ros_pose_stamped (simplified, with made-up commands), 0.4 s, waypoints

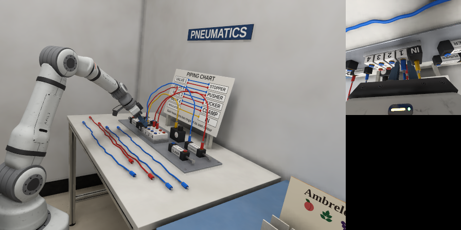R 667 -87 896, 48 -45 -76, 69 73 1, 20. Base. Camera -343 -658 1240, 90 37 -24, 40 -91 11
pose: {position: {x: 0.6673, y: -0.0871, z: 0.8962}, orientation: {x: 0.347, y: 0.870, z: -0.126, w: 0.326}}
gripper: {position: 0.0203}
base: {forward: 0.0000, left: 0.0000, turn_left: 0.000}

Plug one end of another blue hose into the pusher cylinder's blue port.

pose: {position: {x: 0.6343, y: -0.0476, z: 0.9276}, orientation: {x: 0.487, y: 0.841, z: -0.024, w: 0.235}}
base: {forward: -0.0002, left: 0.0000, turn_left: 0.000}
